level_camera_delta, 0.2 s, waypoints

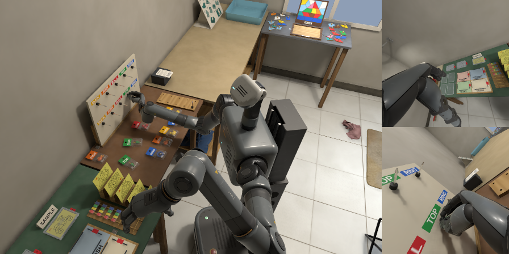R -375 1169 1423, -91 0 41, 41 0 91, 4, tips 16 37 122, 25 59 124, 6 56 125, -13 51 121. L -107 743 379, 0 100 0, 99 0 15, 96, tips 17 13 122, 29 -106 123, 6 -107 125, -18 -107 121. Base. Camera 2098, 1 71 70, 100 -1 0

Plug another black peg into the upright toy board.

R485499502500499500496t504529487i499482493m500489495r500500500 L501500499500500500500
